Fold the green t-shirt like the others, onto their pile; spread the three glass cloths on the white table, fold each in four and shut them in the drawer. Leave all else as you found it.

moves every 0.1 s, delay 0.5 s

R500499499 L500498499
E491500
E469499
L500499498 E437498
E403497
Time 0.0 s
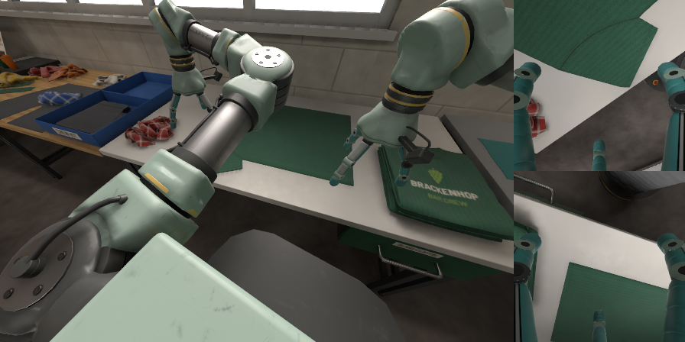C547 R560572319500600500414500551142t500418647i571541647m429541647e609526270 L451576380500600500586500450142t500582647i571459647m429459647e503531335 E530547

E376497
E360496
E357496
E367496
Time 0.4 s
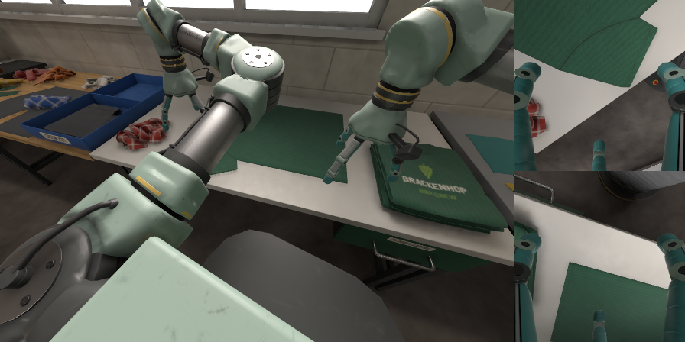C547 R554572323500600500411500545142t500418647i571541647m429541647e606526277 L441576376500600500590500456142t500582647i571459647m429459647e496531335 E526547

E390497
E423498
hold
hold
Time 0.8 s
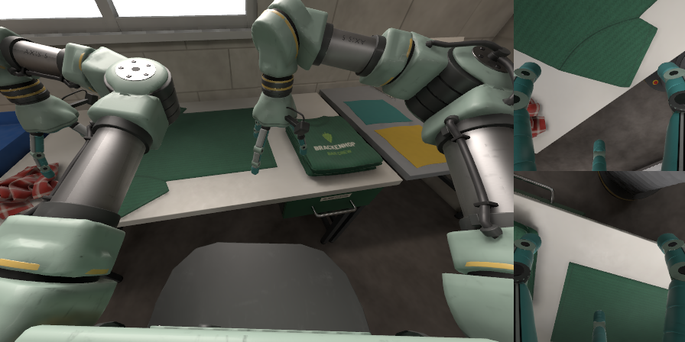C546 R493572337500600500401500487142t500418647i571541647m429541647e561526328 L370576318500600500599500513142t500582647i571459647m429459647e438532315 E492546

hold
hold
hold
hold
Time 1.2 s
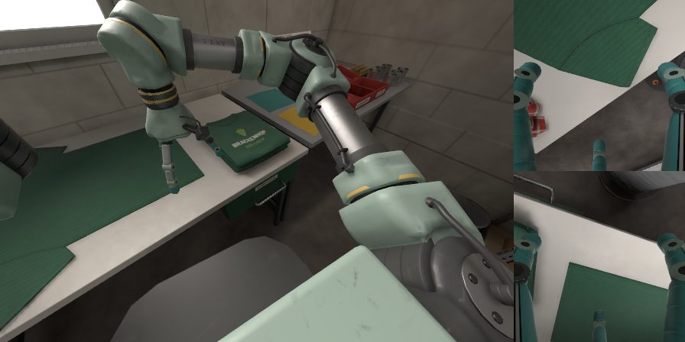C546 R454573327500600500412500452142t500418647i571541647m429541647e521526344 L347577264500600500587500549142t500582647i571459647m429459647e411532287 E471546

hold
E505499
E521497
E547493
E578488
E608484
E633480
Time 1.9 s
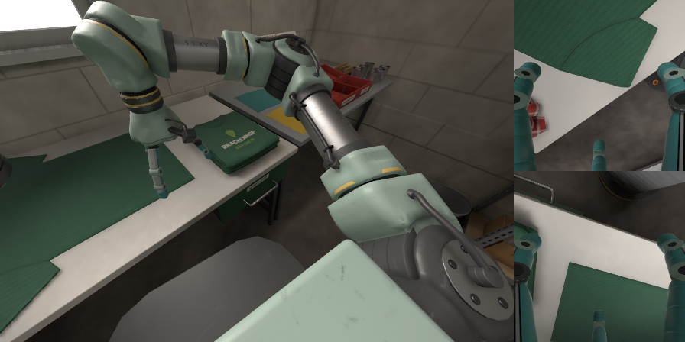C546 R450573325500600500414500449142t500418647i571541647m429541647e517526345 L346577258500600500585500552142t500582647i571459647m429459647e409532283 E469546

E651477
E662475
E665475
E660476
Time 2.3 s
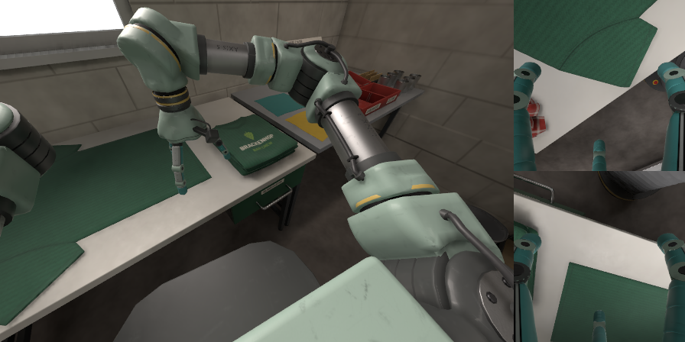C544 R466573331500600500407500463142t500418647i571541647m429541647e535527340 L352577282500600500593500538142t500582647i571459647m429459647e419532297 E478544

E647478
E626481
E599485
E567490
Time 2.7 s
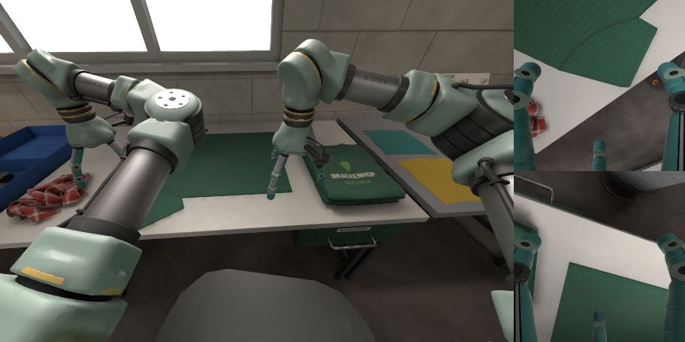C539 R530575331500600500403500522142t500418647i571541647m429541647e591529300 L408579356500600500598500478142t500582647i571459647m429459647e471534330 E512539

hold
hold
hold
hold
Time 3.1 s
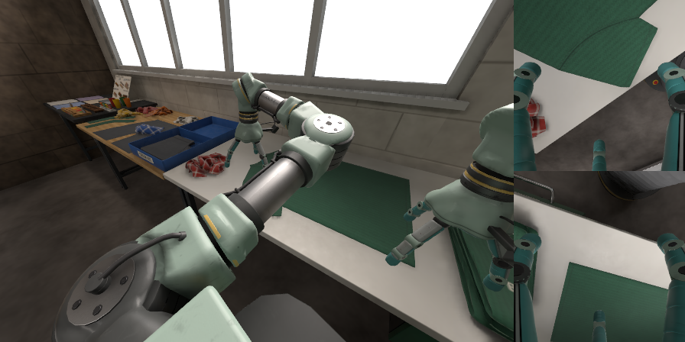C533 R586577291500600500436500577142t500418647i571541647m429541647e615531229 L504581385500600500565500424142t500582647i571459647m429459647e538536326 E550534

hold
hold
hold
E494502
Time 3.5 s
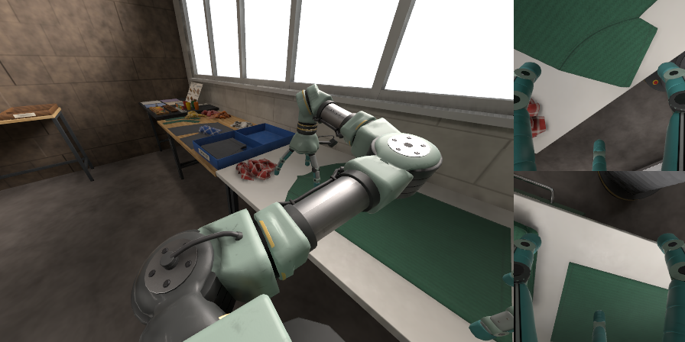C531 R598578270500600500455500589142t500418647i571541647m429541647e613532202 L539582380500600500545500411142t500582647i571459647m429459647e559537314 E563532

E474507
E443515
E409525
E380533
E361538
E355540
E361538
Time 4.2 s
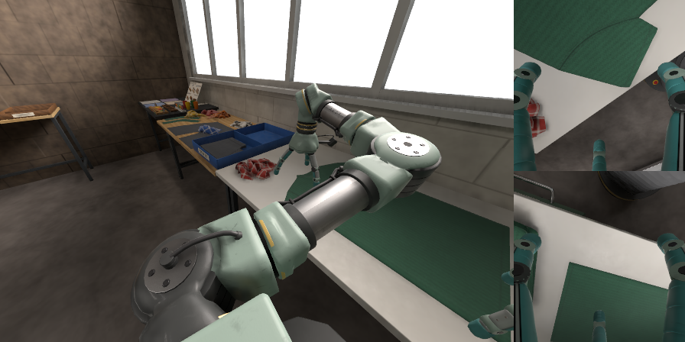C532 R596577275500600500451500587142t500418647i571541647m429541647e614531208 L532582382500600500550500413142t500582647i571459647m429459647e555537317 E560532

E381532
E412524
E448514
hold
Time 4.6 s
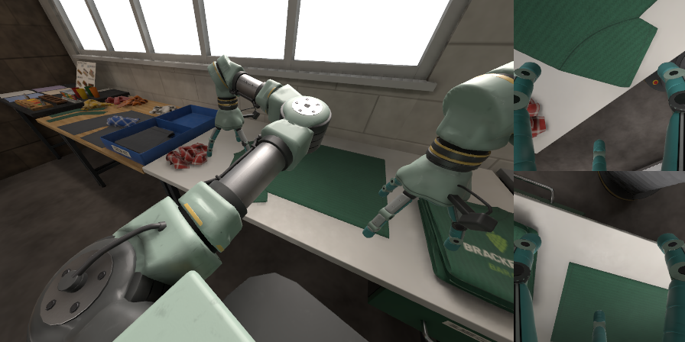C539 R568575311500600500419500559142t500418647i571541647m429541647e612529258 L466579382500600500581500441142t500582647i571459647m429459647e514534333 E536539

hold
hold
hold
hold
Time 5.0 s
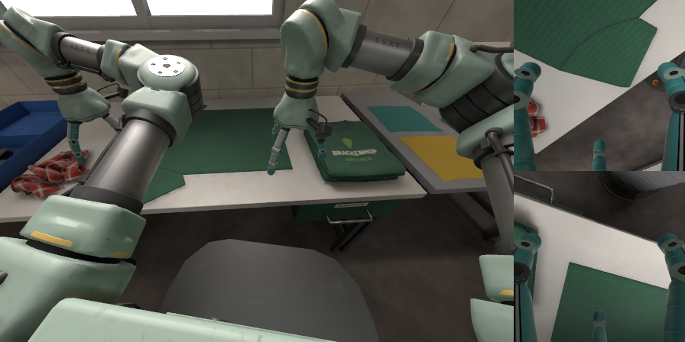C547 R516572336500600500400500509142t500418647i571541647m429541647e581526313 L392576344500600500600500491142t500582647i571459647m429459647e458531327 E505547

hold
B500501502
B498509512
B495523530
B492535546
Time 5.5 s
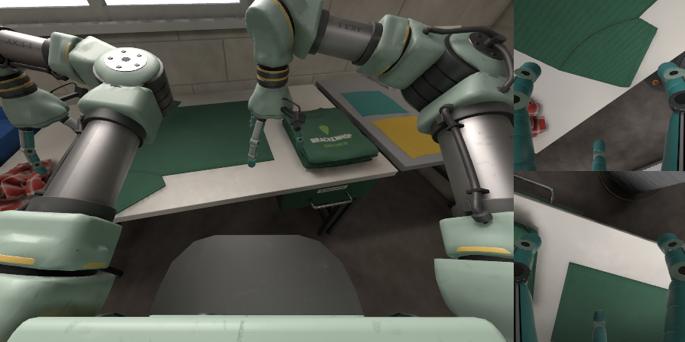C549 R507572337500600500400500501142t500418647i571541647m429541647e574525320 L383576335500600500600500500142t500582647i571459647m429459647e450531323 E500549

B490541555
B490541553
B492533542
B496518524
hold
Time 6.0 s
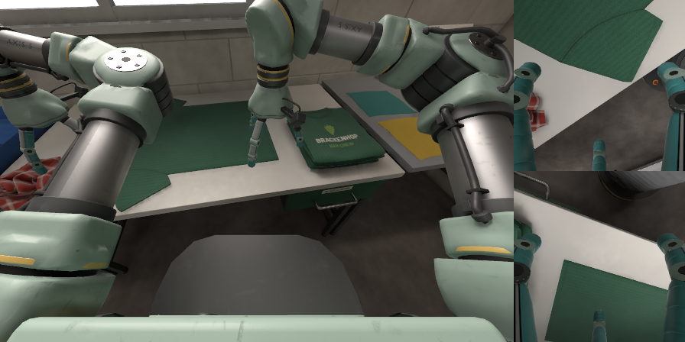C549 R506572337499600499400499501142t500418647i571541647m429541647e571525319 L382575335499600499600501500142t500582647i571459647m429459647e447531323 E500549

hold
hold
hold
hold
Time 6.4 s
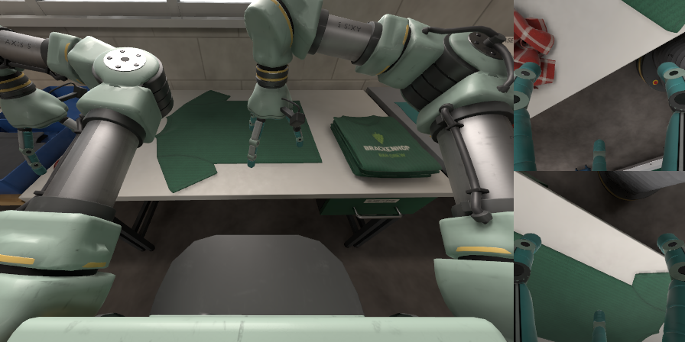C549 R508571337501600500400501501142t500418647i571541647m429541647e577525320 L383577335501600500600499500142t500582647i571459647m429459647e453531323 E500549

hold
hold
hold
hold
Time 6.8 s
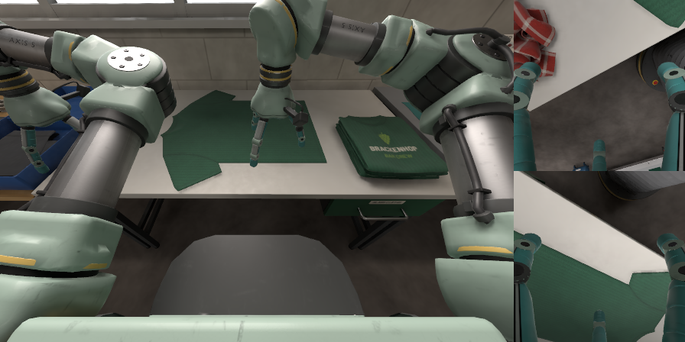C549 R507572338499600499400499501142t500418647i571541647m429541647e573526319 L383575335499600500600501500142t500582647i571459647m429459647e449531323 E500549

hold
hold
R501499499t500501500i499500500m501500500 Lt500499500i499500500m501500500
R505501501500497500500t500509500i492496500m508496500 L502499499t500491500i492505500m508505500
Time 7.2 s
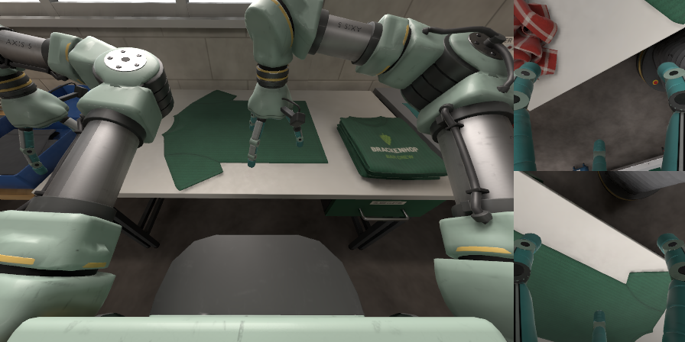C549 R507571337500600500400500501142t500418647i571541647m429541647e575525320 L383576335500600500600500500142t500582647i571459647m429459647e451531323 E500549

R511504505500493500500t500512500i490494500m510494500 L505498500t500488500i490506500m510506500
R518508510500487500500t500511500i491494500m509494500 L508498500t500489500i490506500m510506500
R524511514500483500500t500508499i491495499m509495499 L510498500t500492500i491505500m509505500
R528513516500480500500t500506500i491495500m509495500 L511498500t500494500i490506500m510505500
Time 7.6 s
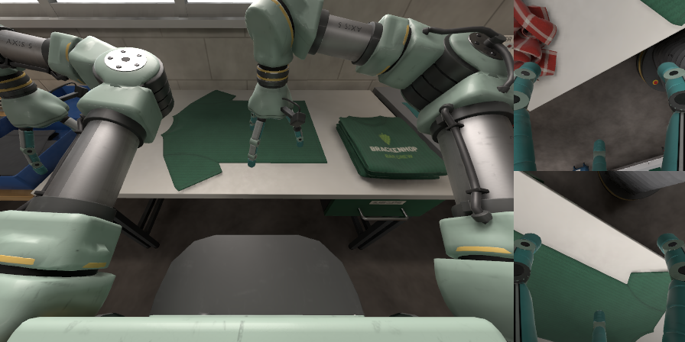C549 R507572337500600500400500501142t500418647i571541647m429541647e574525320 L383576335500600500600500500142t500582647i571459647m429459647e450531323 E500549

R530515516500479500500t500505500i491495500m509495500 L511498501t500495500i490506500m510505500
R530515517501479500500t500506500i490494500m510494500 L511497501t500495500i490505500m509506500
R530515517501479500500t500507500i490494500m510494500 L511498501t500493500i490506500m510506500
R529514517501479500500t500508500i490494500m510494500 L511498501t500492500i490506500m510506500
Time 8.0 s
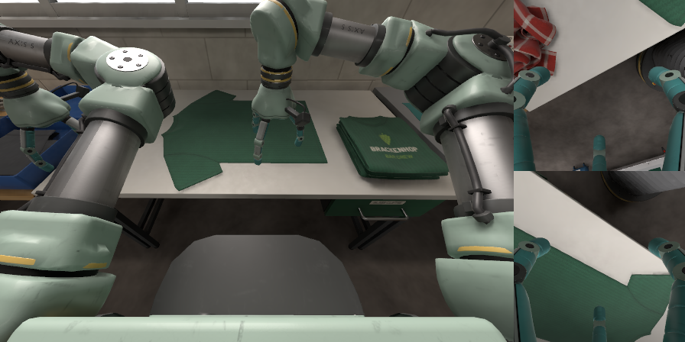C549 R510573339500600500400500494125t500430647i561535647m439535647e576526319 L384576335500600500600500500125t500570647i561465647m439465647e451531323 E500549

R529514517500479500500t500508500i490494500m510494500 L511498501t500492500i490506500m510506500
R529514517500479500500t500508500i490494500m510494500 L511498501t500492500i490506500m510506500
R530514517500479500500t500508500i490494500m510494500 L511498501t500492500i490506500m510506500
R530514517500479500500t500508500i490494500m510494500 L511498501t500492500i490506500m510506500
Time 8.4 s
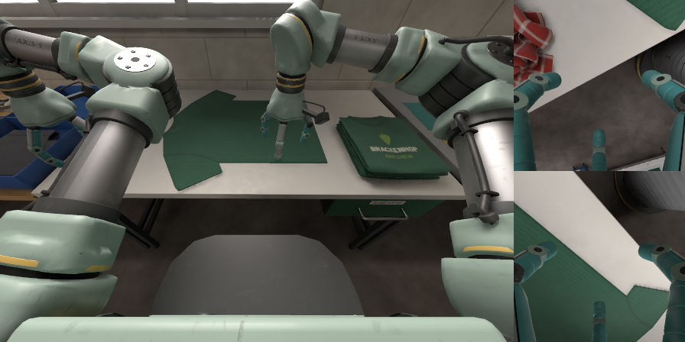C549 R519578344500600499404500472103t500437647i550529647m450529647e583528318 L387575336500600500600500500103t500563647i550471647m450471647e454531323 E500549

R529514517501479500500t500511500i495497500m505497500 L511498501t500489500i495503500m505503500
R529514517501479500500t500512500i495497500m505497500 L511498501t500488500i496502500m505502500
R529514517501479500500t500512500 L511498501t500488500
R529515517500479500500t500503499i493496498m507496498 L511498501t500496499i493504498m507504498
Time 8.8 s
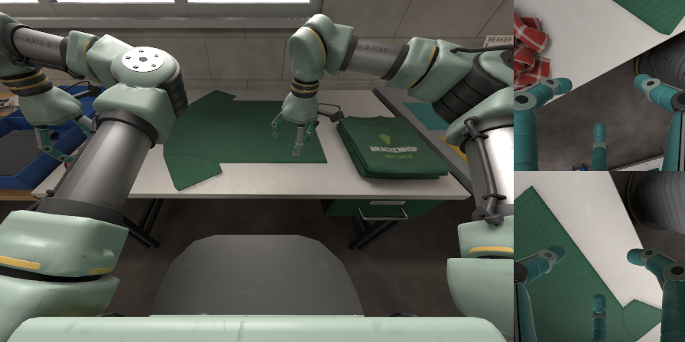C549 R528583350500600500413500450078t500447647i538522647m462522647e589530316 L390575336500600500600500500078t500553647i538478647m462478647e457530322 E500549

R529515517500479500500t500513496i481489492m519489492 L510498501t500486495i481511492m519511492
R529515517500479500500t500504499i496498499m504498499 L510499501t500497500i501500500m499500500
R529514517501478500500t500512497i490494496m510494496 L510499501i506497502
R529514517501478500500t500497502i511506504m489506504 L511498501
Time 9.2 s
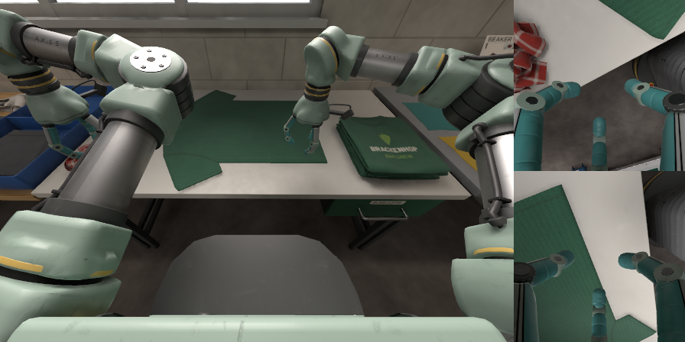C549 R537588356500600500428500431057t500459647i530517647m470517647e594532314 L394575337500600500600500500057t500541647i529483647m470483647e460530322 E500549

R528513516501479500500t500496502 L510498500
R524511514501482500500 L509498500
R519509510500486499500 L506499500
R512505506500491499500 L504499500
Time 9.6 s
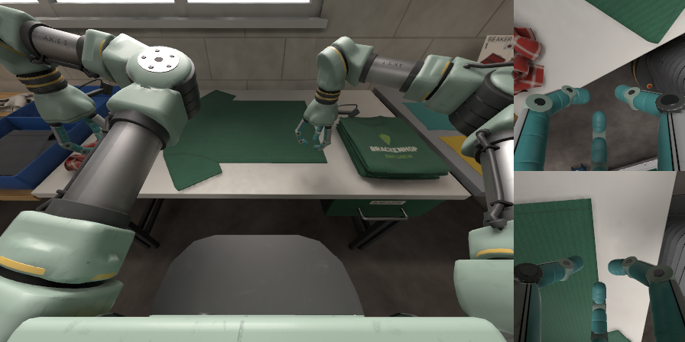C549 R547593362499600499446499416029t500471644i517510643m483510643e597534313 L397575338500600500600500500030t500528644i518490643m483490643e463530321 E500549

Ri501501500 L501499499
hold
hold
hold
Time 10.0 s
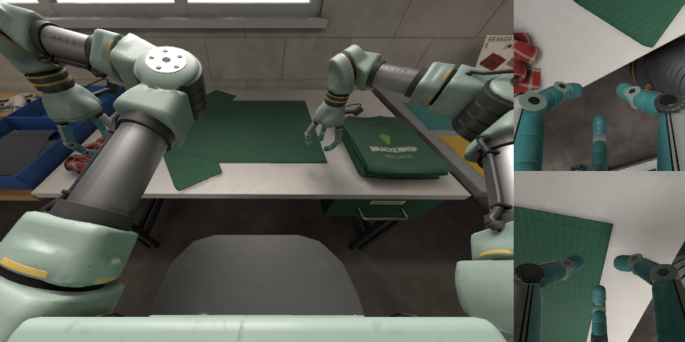C549 R556598368499600500467500406045t500469646i526515646m474515646e600536312 L400574338500600500600500500048t500532647i528484647m472484647e466530321 E500549

hold
hold
R499498498 L499498498
R498497498
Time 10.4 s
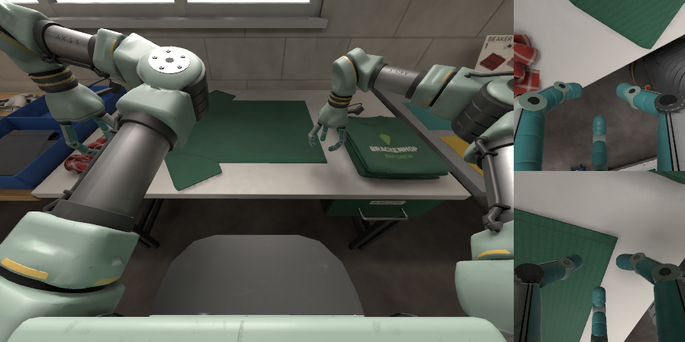C549 R559599370500600500474500403048t500468647i528516647m473516647e600537312 L402574339500600500600500500048t500532647i528484647m472484647e468530320 E500549

hold
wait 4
L498499499501499500500
L494498500502499501500
L489497501504497503500e495507503
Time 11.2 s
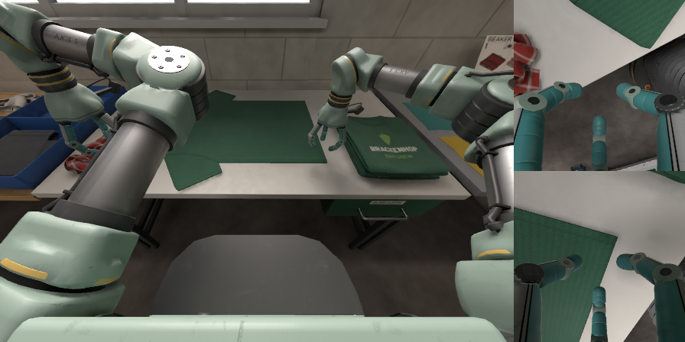C549 R559599370500600500474500403048t500468647i528516647m473516647e600536312 L401574338500600500600500500048t500532647i528484647m472484647e467530320 E500549

L484496503505496505500e492512505
L478495505507494506500e489515506
L473494506509494508500e485518507
L468491507511493510500e484519507
L464488508513492512500e483522507
L460483509514492514500e481525507
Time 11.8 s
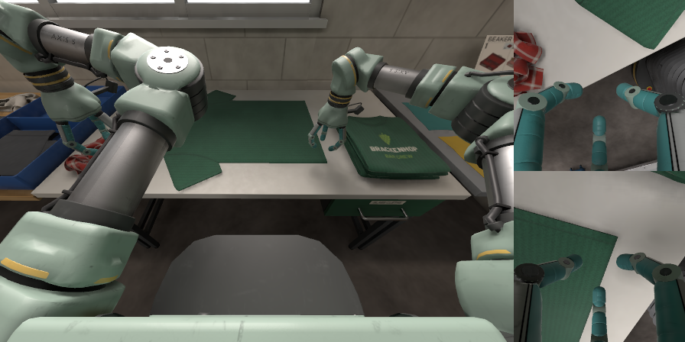C549 R559599370500600500474500403048t500468647i528516647m473516647e600536312 L399574339498600502600502502048t500532647i528484647m472484647e467530321 E500549

L457479510515493516500e478529507
L455474511516494519500e477531506
L456469512517495522500e476534505
Re497504502 L459463514518497524500e474538504
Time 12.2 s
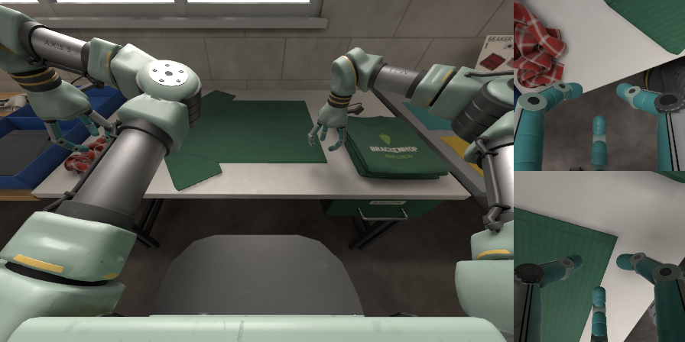C549 R559599370500600500474500403048t500468647i528516647m473516647e600536312 L391572342489599512599510510048t500532647i528484647m472484647e463535322 E500549

Re497503503 L464457516517500526500e472541502
L471452519517503528500e469544500
L481450523515507530500e471545498
L493450529514511532500e470547495
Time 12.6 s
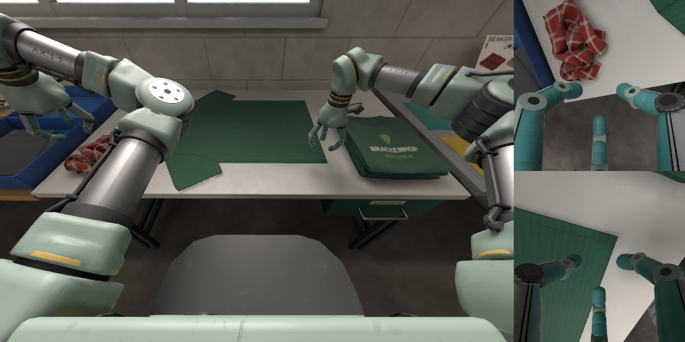C549 R559599370500600500474500403048t500468647i528516647m473516647e600536312 L376565346470592526594526521048t500532647i528484647m472484647e456542325 E500549

L507453534511515532500e469549492
L522457539508518532500e467548489
L535463539504520531500e466544487
L542470536500520529500e464536486
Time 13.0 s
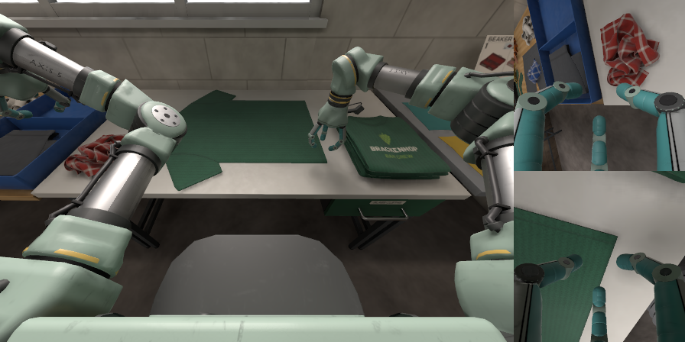C549 R559599370500600500474500403048t500468647i528516647m473516647e600537312 L364551352445573541584547528048t500532647i528484647m472484647e447555326 E500549

L544475530495517526500e463524487
L542480523492513524500e462513488
L540486519489511523500e461505489
L537492518486512524500e458499488
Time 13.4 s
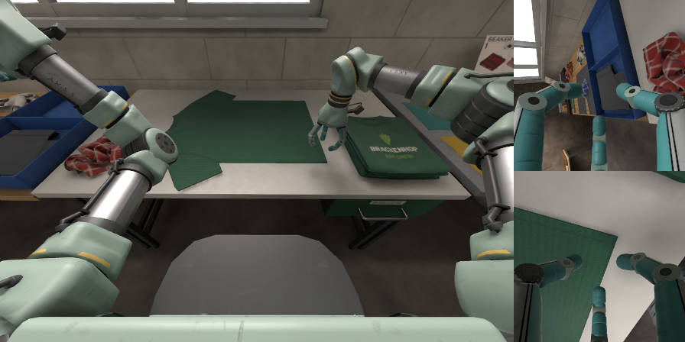C549 R559599370500600500474500403048t500468647i528516647m473516647e600537312 L366535363432545558567571523048t500532647i528484647m472484647e437569324 E500549

L535498520482515526500e454492487
L532506521478518526500e452489485
L527515519475520525500e452486483
L521525515473520522500e454484482
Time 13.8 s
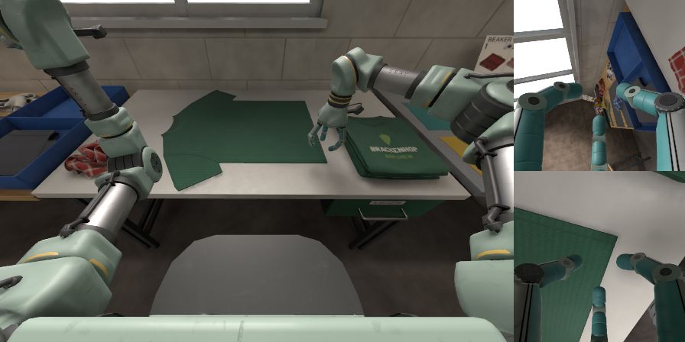C549 R559599370500600500474500403048t500468647i528516647m473516647e600537312 L380527374433528569545589508048t500532647i528484647m472484647e426578320 E500549

L515533510471519520500e455484480
L509540505470517518500e459484480
L502544500470515516500e462486479
L497548495470513513500e465486479
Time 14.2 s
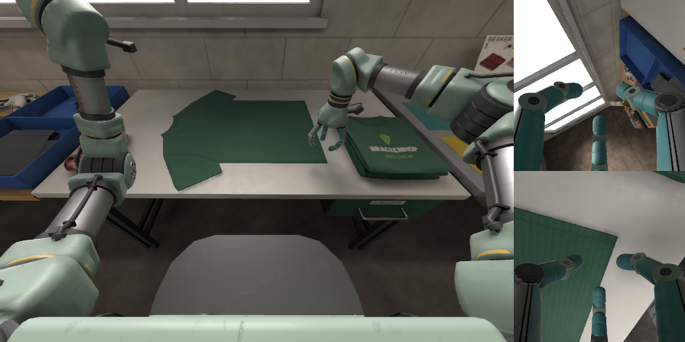C549 R559599370500600500474500403048t500468647i528516647m473516647e600537312 L391526381437524574518597484048t500532647i528484647m472484647e413576316 E500549

L493549490471511511500e468487479
L489548486472509509500e472488480
L487546483474507507500e475488481
L486543482476506506500e479490483
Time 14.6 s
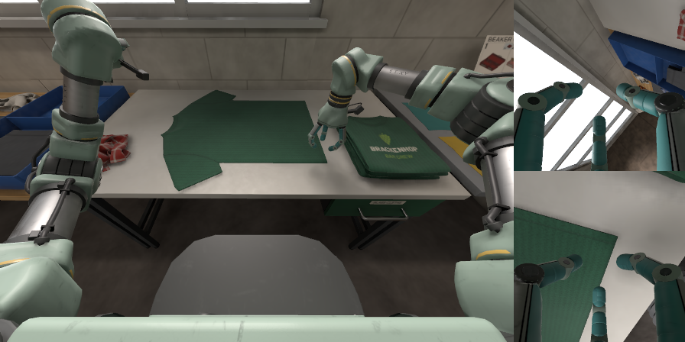C549 R559599370500600500474500403048t500468647i528516647m473516647e600537312 L397538385446535577490588453048t500532647i528484647m472484647e398572310 E500549

L486539481478505504500e482493484
L487533481481504503500e486494487
L488527482484503502500e489496489
L490522484486502502500e492497492
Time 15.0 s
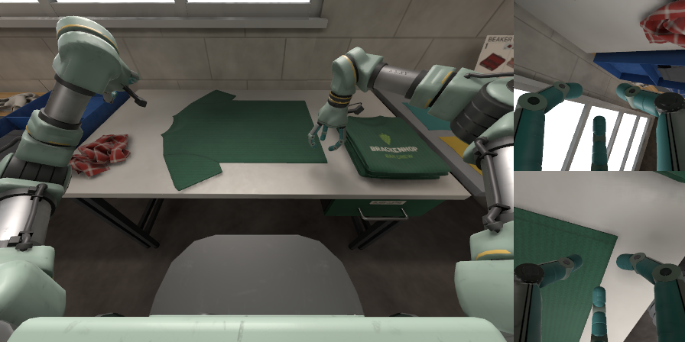C549 R559599370500600500474500403048t500468647i528516647m473516647e600537312 L395554382449552569472566430048t500532647i528484647m472484647e387568303 E500549

L492517487489501501500e494497494
L495511490
L497505494496500500500
hold
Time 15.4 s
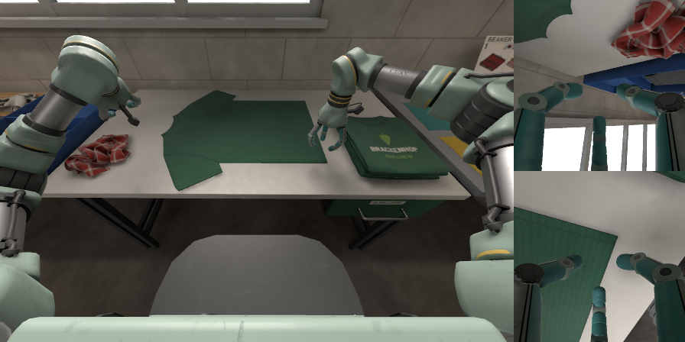C549 R559599370500600500474500403048t500468647i528516647m473516647e600537312 L390568377450564558465546418048t500532647i528484647m472484647e380565297 E500549

L501499498
hold
hold
hold
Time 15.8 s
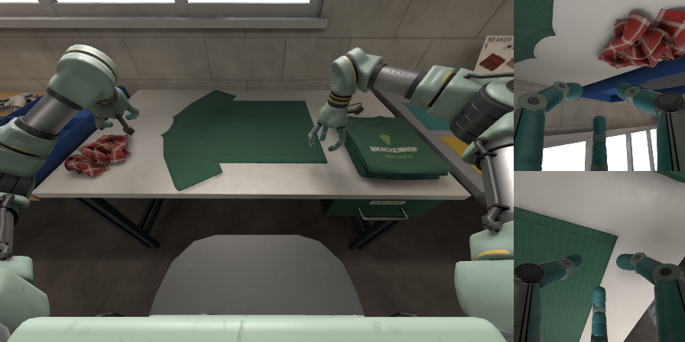C549 R559599370500600500474500403048t500468647i528516647m473516647e600537312 L387574373450570551464536414048t500532647i528484647m472484647e377564294 E500549

hold
L502498499
L502497499
hold
L502498498
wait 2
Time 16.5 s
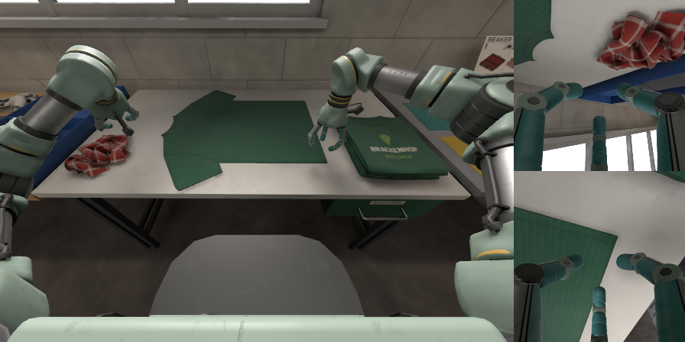C549 R559599370500600500474500403048t500468647i528516647m473516647e600537312 L387574372450570550464535414048t500532647i528484647m472484647e377563294 E500549

hold
hold
L502499499499502500500
L507501498496505501500
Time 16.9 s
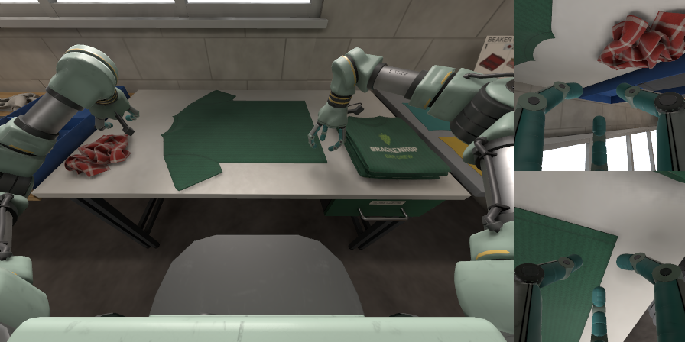C549 R559599370500600500474500403048t500468647i528516647m473516647e600537312 L388574372450570550464535414048t500532647i528484647m472484647e377563294 E500549

L513504497492511502500
L522507496487518503500
L529510494482525504500e505497506
L537513491477532505500e506493508
L542515487474538506500e506492508
L547517482472544506500e507491509
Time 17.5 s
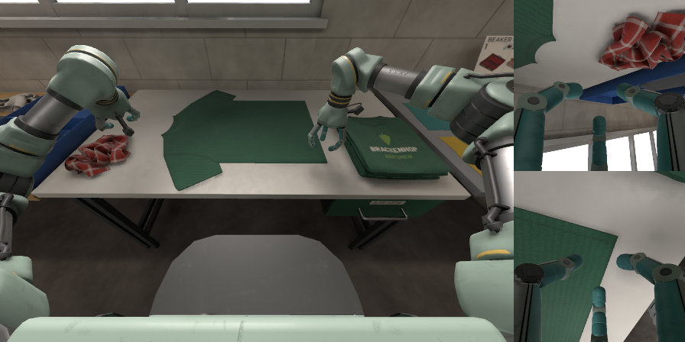C549 R559599370500600500474500403048t500468647i528516647m473516647e600537312 L389575372451571550461533414048t500532647i528484647m472484647e377563294 E500549

L549516478471548506500e507491509
L550515473471552505500e509493510
L550514469471554504500e509492510
L548511466473555503500e508490509
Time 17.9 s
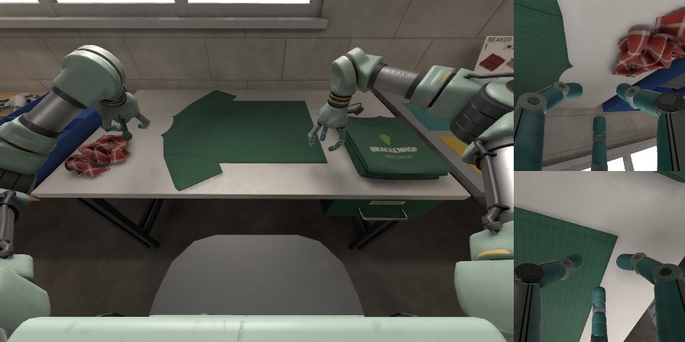C549 R559599370500600500474500403048t500468647i528516647m473516647e600537312 L400580370463581546432510427048t500532647i528484647m472484647e379561296 E500549

L544509464475553501500e507491508
Re498500501 L539506463477550500500e507491509
L534504464479546498500e508491508
L528502467482541498500
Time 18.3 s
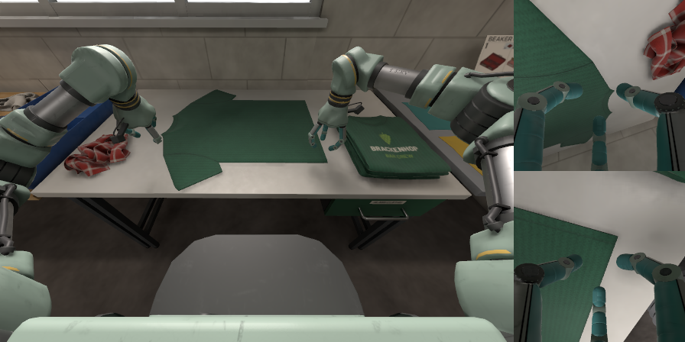C549 R559599370500600500474500403048t500468647i528516647m473516647e600537312 L414585363478591536406490467048t500532647i528484647m472484647e380558297 E500549

L522501472485534497500
L517499477489527497500
L512498484492518498500
L507499490495511498500
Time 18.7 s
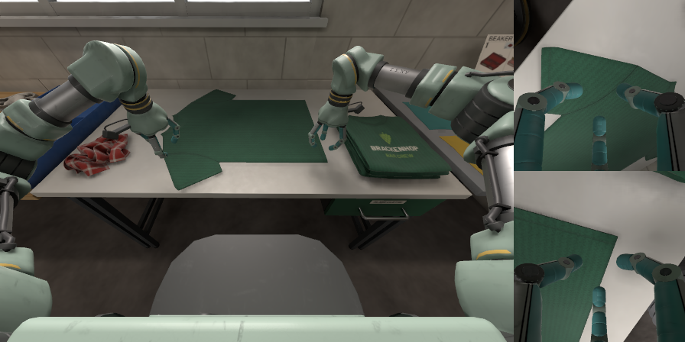C549 R559598370500600500474500403048t500468647i528516647m473516647e600537312 L429588352492598517405487528048t500532647i528484647m472484647e382555300 E500549

hold
hold
L500499499500500500500
L500498499
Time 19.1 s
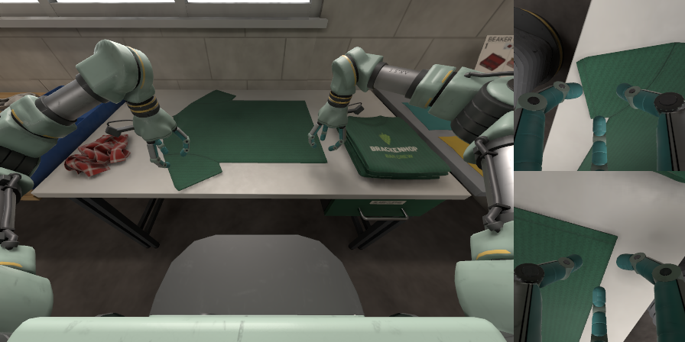C549 R559599370500600500474500403048t500468647i528516647m473516647e600537312 L436589343499600503422497563048t500532647i528484647m472484647e383553301 E500549

hold
R501500498 L500500499e501498501
R501504499 L500507499e499501499
R501510499 L499517499e498506498
R501517500 L499529499
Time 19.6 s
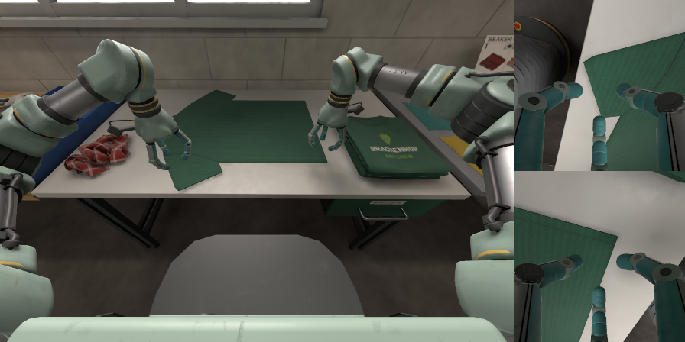C549 R559599370500600500474500403048t500468647i528516647m473516647e600537312 L437589341500600500426500568048t500532647i528484647m472484647e384553302 E500549

R502523500 L498539498
R502526501 L497545498
R502527501 L497545499
R502523500 L498539499
